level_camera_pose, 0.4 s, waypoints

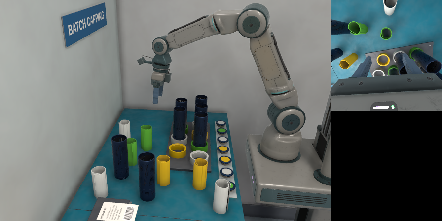R -31 491 1166, -10 99 2, 21 0 98, 76. Base. Camera 756, 0 43 90, 100 0 0
R492623541490599502521500598076 B500500500

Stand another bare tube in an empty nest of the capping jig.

R467630507496600501521500598076
